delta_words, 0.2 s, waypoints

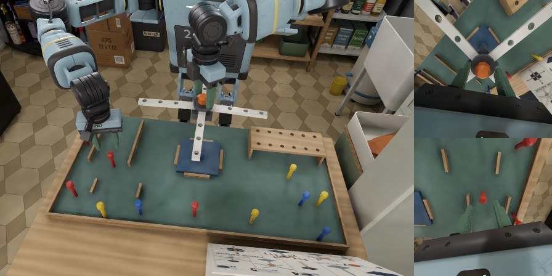R -254 662 541, 0 100 0, -98 0 -18, 42. L 25 502 592, 2 100 1, 51 0 -86, 50. Base. Camera 1630, 5 75 66, 100 -7 0

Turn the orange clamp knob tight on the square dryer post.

R right 0 L left 1 near 1 tipnear 1 ccw 17 tipleft 1 B500500500
